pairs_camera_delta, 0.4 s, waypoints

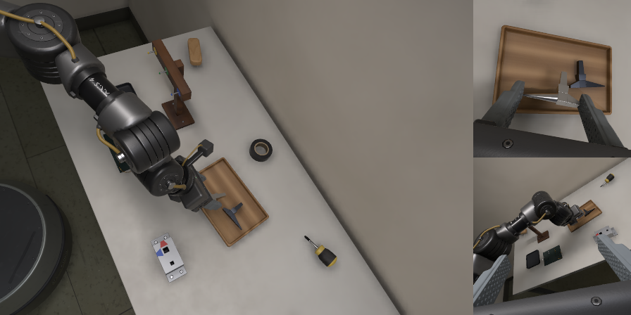R -339 83 293, 58 -25 77, 35 93 3, 110. L -67 82 774, 37 28 89, 50 74 -45, 69. Camera 799, 17 -42 -89

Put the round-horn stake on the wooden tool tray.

R: position x=+0 y=+0 z=+0 | L: position x=+8 y=-6 z=+15 rotation rx=+8.4 ry=+2.1 rz=+8.2 grip=-10
